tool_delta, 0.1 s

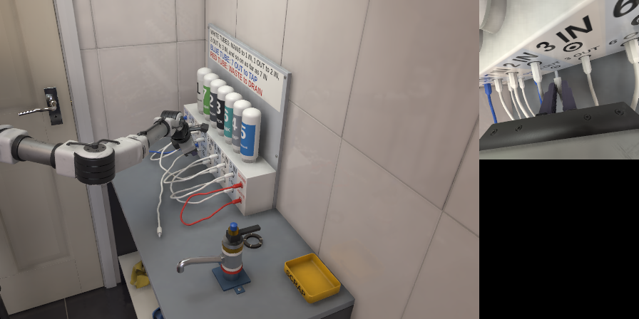R -135 782 1323, 25 80 54, 41 42 -81, 12. Base. Camera 856, 2 52 85, 100 -5 0

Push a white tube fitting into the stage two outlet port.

R491498521500500500489 B500500500
